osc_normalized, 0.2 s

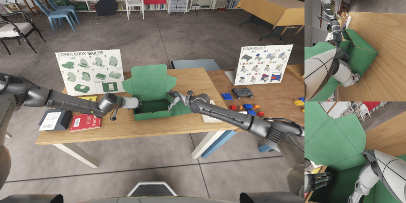R 640 -83 61, -15 90 -41, 97 6 -23, 104, tips 6 -38 116, 24 139 115, 6 139 115, -12 141 111. L 625 116 33, 54 7 -84, -13 99 0, 5, tips 17 -41 132, 24 -61 134, 6 -62 133, -12 -62 131. Base. Head 0 50. Camera 132 0 680, 64 -1 -77, -1 -100 0

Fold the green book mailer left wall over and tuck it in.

[-0.003, 0.007, -0.016, 0.005, -0.016, 0.004, -1.00, 0.003, -0.007, -0.003, 0.001, 0.007, 0.000, 0.000, 0.000, 0.000, 0.000, 0.000, 0.000, 0.008, 0.005, 0.001, 0.002, -0.027, -0.004, 0.99, 0.000, -0.022, -0.011, 0.000, 0.014, -0.004, 0.000, 0.009, -0.003, 0.000, 0.000, 0.000, 0.000, 0.000, 0.000, 0.000, 0.000]
